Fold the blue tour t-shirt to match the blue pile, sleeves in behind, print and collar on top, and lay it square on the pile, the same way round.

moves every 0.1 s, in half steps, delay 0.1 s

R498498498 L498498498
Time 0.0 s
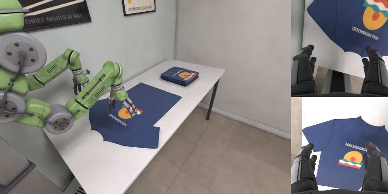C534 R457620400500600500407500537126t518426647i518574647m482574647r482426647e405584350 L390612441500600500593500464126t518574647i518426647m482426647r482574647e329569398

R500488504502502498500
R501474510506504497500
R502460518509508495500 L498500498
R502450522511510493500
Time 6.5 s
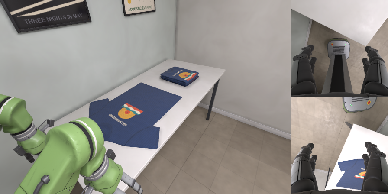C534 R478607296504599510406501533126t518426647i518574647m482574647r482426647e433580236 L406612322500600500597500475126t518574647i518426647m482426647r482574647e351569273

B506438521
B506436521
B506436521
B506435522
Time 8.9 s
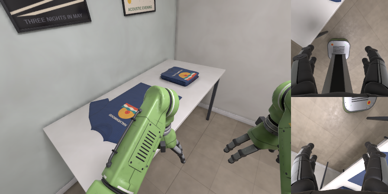C534 R584607318501599511400501504126t518426647i518574647m482574647r482426647e560580247 L508612322500600500600500504126t518574647i518426647m482426647r482574647e470569258

B501494502
hold
hold
hold
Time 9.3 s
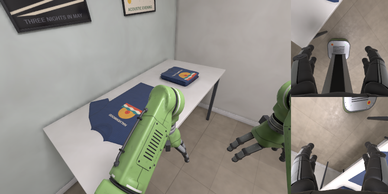C534 R586607319501599511400501503126t518426647i518574647m482574647r482426647e561580248 L510613322500600500600500505126t518574647i518426647m482426647r482574647e471569258

hold
hold
hold
B501499501
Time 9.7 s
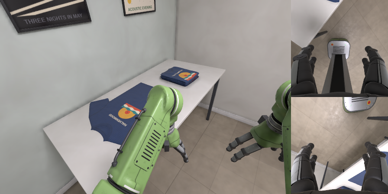C534 R586607319501599511400501503126t518426647i518574647m482574647r482426647e561580248 L510612322500600500600500505126t518574647i518426647m482426647r482574647e471569258

B504496504
B508492508
B513487513
B518482517
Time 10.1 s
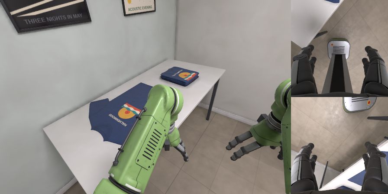C534 R586607322501599511400501502126t518426647i518574647m482574647r482426647e564581252 L510612324500600500600500507126t518574647i518426647m482426647r482574647e474569261

B523477521
B528473525
B531470530
B535466533
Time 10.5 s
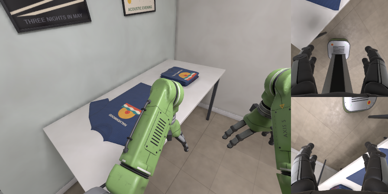C534 R589607341500599511400501494126t518426647i518574647m482574647r482426647e572581268 L513612337500600500599500515126t518574647i518426647m482426647r482574647e482569270

B538463536
B542460539
B545458543
B548455545
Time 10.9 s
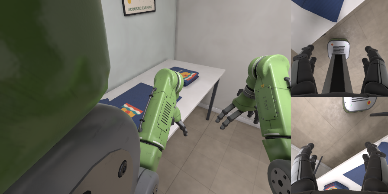C534 R591607364499599511401501484126t518426647i518574647m482574647r482426647e582581294 L516612352500600500597500524126t518574647i518426647m482426647r482574647e492569285

B550453546
B552451547
B553451549
B553451550
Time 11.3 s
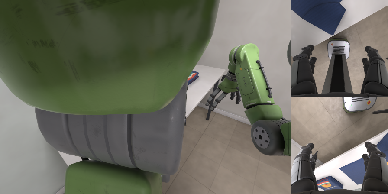C534 R589607402497599511405501468126t518426647i518574647m482574647r482426647e591580327 L517612379500600500592500540126t518574647i518426647m482426647r482574647e503569305

B553450550
B553450549
B552451549
B552452548
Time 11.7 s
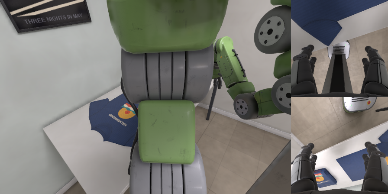C534 R583607432496599510410501456126t518426647i518574647m482574647r482426647e594580362 L514612399500600500586500551126t518574647i518426647m482426647r482574647e511569327

B550453547
B548454545
B545457543
B543460539
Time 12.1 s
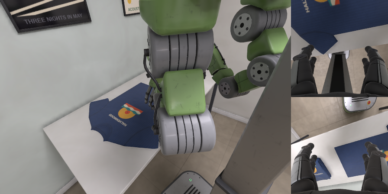C534 R570608466494599509418501443126t518426647i518574647m482574647r482426647e593580394 L507613423500600500577500564126t518574647i518426647m482426647r482574647e515569349

B540462537
B536466534
B531469530
B527473526
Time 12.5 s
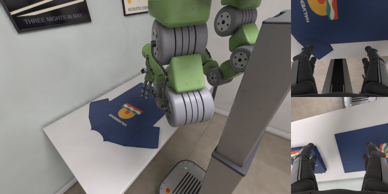C534 R560608486494599509424501435126t518426647i518574647m482574647r482426647e589580419 L501613437500600500571500571126t518574647i518426647m482426647r482574647e516569365

B523477522
B519481518
B514486514
B510491510
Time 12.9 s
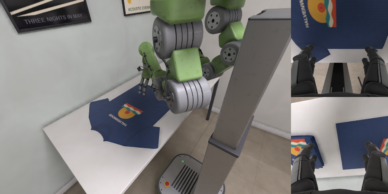C534 R553607498493599508428501431126t518426647i518574647m482574647r482426647e586580431 L497613446500600500566500575126t518574647i518426647m482426647r482574647e517569374

B505495505
hold
hold
hold
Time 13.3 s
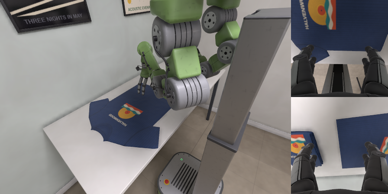C534 R551607500493599508429501430126t518426647i518574647m482574647r482426647e586580433 L496612447500600500565500576126t518574647i518426647m482426647r482574647e517569375

hold
hold
L498502500t500499500i500501500m500501500r500499500
R500506500500492500500t500506500i500494500m500494500r500506500 L493506491500494500500t500494500i500506500m500506500r500494500
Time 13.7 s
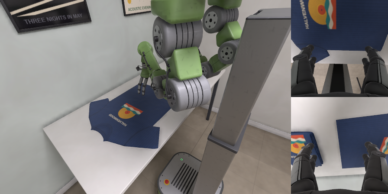C534 R551607500493599508429501430126t518426647i518574647m482574647r482426647e585580434 L496613447500600500565500576126t518574647i518426647m482426647r482574647e516569375

R498512498500486500500t500512500i500489500m500489500r500511500 L486510479500486500500t500488500i500512500m500512500r500488500
R498518496500482498500t500511500i500489500m500489500r500511500e502504500 L481514474500482500500t500489500i500512500m500512500r500488500
R498520496500480498500t500509499i500489499m500489499r500511499e504498496 L479518470500480500500t500491500i500511500m500511500r500489500
R496522498502476498500t500506500i500489500m500489500r500511500e503498494 L476520468500478500500t500494500i500511500m500511500r500489500
